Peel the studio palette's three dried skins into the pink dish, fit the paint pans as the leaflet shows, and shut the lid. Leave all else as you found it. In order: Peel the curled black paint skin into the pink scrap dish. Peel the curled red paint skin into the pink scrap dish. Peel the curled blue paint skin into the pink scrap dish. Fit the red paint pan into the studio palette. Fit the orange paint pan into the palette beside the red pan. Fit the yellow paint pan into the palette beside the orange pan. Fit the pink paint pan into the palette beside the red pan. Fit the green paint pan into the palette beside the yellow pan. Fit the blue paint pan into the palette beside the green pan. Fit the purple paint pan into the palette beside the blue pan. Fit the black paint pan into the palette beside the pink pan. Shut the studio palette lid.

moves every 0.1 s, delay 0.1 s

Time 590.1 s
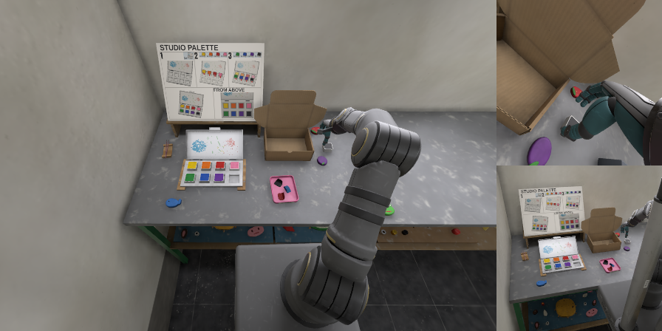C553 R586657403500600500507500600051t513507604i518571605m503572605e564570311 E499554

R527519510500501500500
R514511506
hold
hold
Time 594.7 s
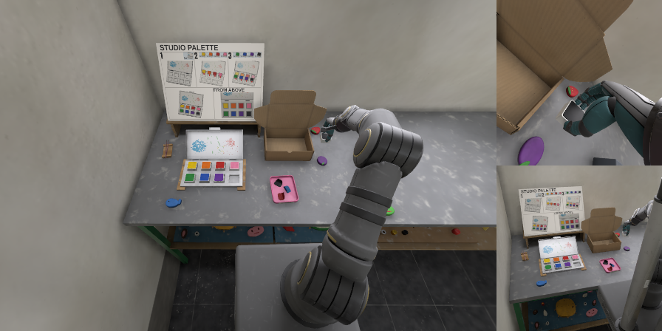C553 R584653402500600500507500600033t513516604i518562605m503562605e564568310 E499554

R443488476499498500500
R442491476
R442495476
R441497476500499501500t500518496
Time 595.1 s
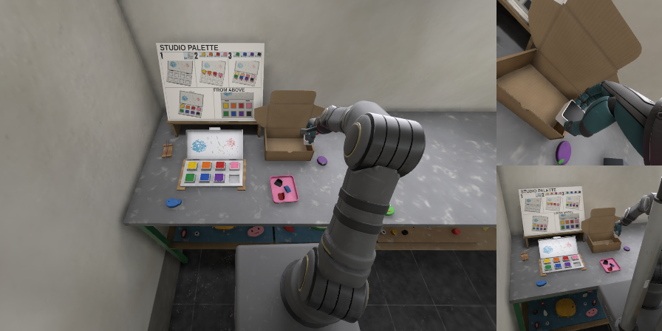C553 R563647393501600500505500600033t513516604i518562605m503562605e552557303 E499554

R441501476
R441504477500499500500
R442508477499499500500
R442510478
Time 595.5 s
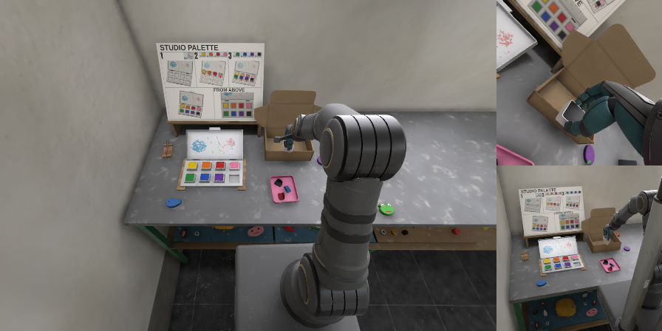C553 R540647385500600501504499600033t513516604i518561605m503562605e539552297 E499554

R442514478499498500500
R442517478
R442519478
R443521478500499500500
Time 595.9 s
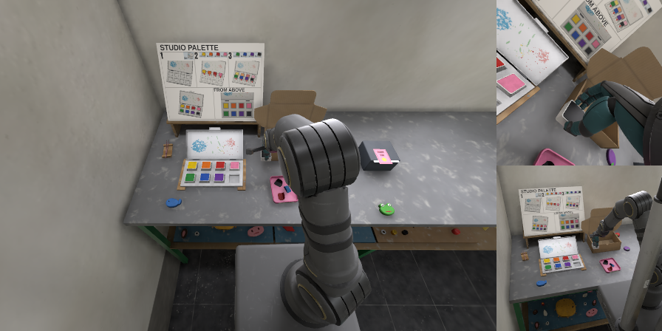C553 R519652377500600500503500600033t513516604i518561605m503562605e523552293 E499554

R444523479500498500500
R448524480
R458522484
R470518488
